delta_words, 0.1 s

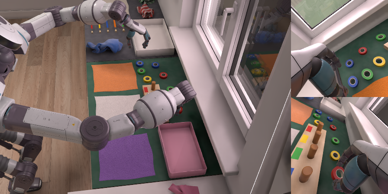R 220 1225 1209, 0 100 0, 20 0 98, 39, tips 21 27 153, 30 86 155, 6 86 154. L 1 1140 1638, -1 100 0, -99 -1 -17, 62, tips 21 -16 153, 30 -99 155, 5 -99 155. Base. Camera 1287, 3 69 72, 100 -4 0

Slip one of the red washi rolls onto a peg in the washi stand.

R left 18 up 35 away 13 cw 4 close 15t501515497i500490498m500495499 L right 0 open 1t500500500i500500500m500500500 B500500500
